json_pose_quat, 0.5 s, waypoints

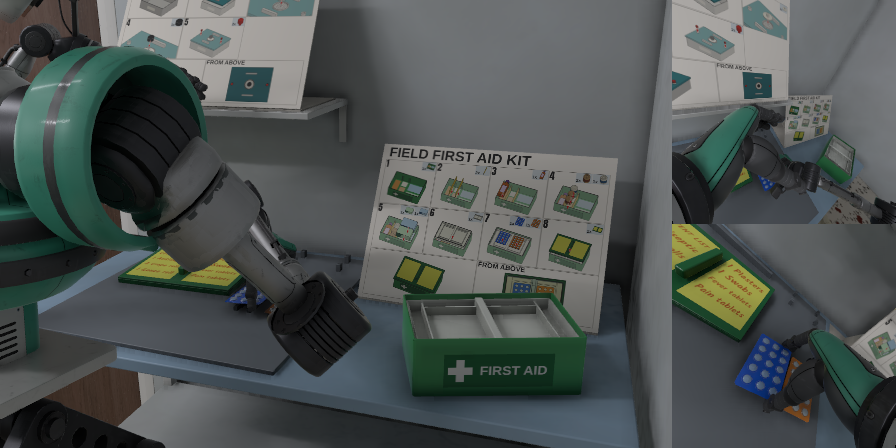R 509 -77 33, 1 0 -100, 100 6 1, 90, tips 15 -6 125, 24 100 126, 6 100 125, -9 40 59, -21 40 53. L 439 34 386, -11 -83 -55, -98 17 -7, 96, tips 15 12 123, 21 -106 124, 4 -106 125, -13 -107 122, -28 -104 102. Base. Camera -470 -656 507, 87 39 -29, 41 -91 -1
{"right": {"position": [0.509, -0.077, 0.033], "rotation": [0.006, 0.684, 0.729, 0.003], "gripper": 0.090, "thumb": [0.015, -0.006, 0.125], "index": [0.024, 0.100, 0.126], "middle": [0.006, 0.100, 0.125], "ring": [-0.009, 0.040, 0.059], "little": [-0.021, 0.040, 0.053]}, "left": {"position": [0.439, 0.034, 0.386], "rotation": [0.343, 0.554, -0.684, 0.328], "gripper": 0.096, "thumb": [0.015, 0.012, 0.123], "index": [0.021, -0.106, 0.124], "middle": [0.004, -0.106, 0.125], "ring": [-0.013, -0.107, 0.122], "little": [-0.028, -0.104, 0.102]}, "base": [0.000, 0.000, 0.000]}

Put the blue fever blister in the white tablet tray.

{"right": {"position": [0.492, -0.178, 0.085], "rotation": [0.092, 0.638, 0.763, -0.048], "gripper": 0.076, "thumb": [0.015, 0.005, 0.127], "index": [0.024, 0.097, 0.127], "middle": [0.006, 0.094, 0.126], "ring": [-0.010, 0.042, 0.056], "little": [-0.021, 0.042, 0.051]}}
